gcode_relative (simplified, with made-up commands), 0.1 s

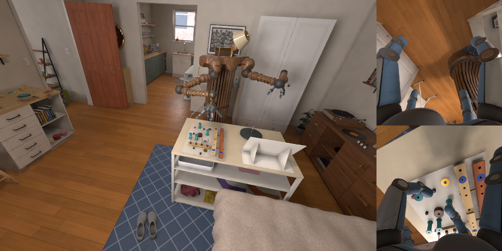R 386 -424 944, 0 0 -100, 99 -17 0, 47, tips 0 -33 163, 145 0 159, 0 33 163, -145 0 158. L 249 666 1087, 0 0 -100, 95 -31 0, 195, tips 0 110 179, 110 0 179, 0 -110 179, -110 0 179. Base. Camera 1699 -1247 1790, -78 34 -53, 37 93 6

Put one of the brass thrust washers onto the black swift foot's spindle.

T1 G91 G1 X-0.2 Y0.3 Z-1.8 A0.0 B0.0 C0.0 S47.2
T2 G91 G1 X0.0 Y0.0 Z-2.1
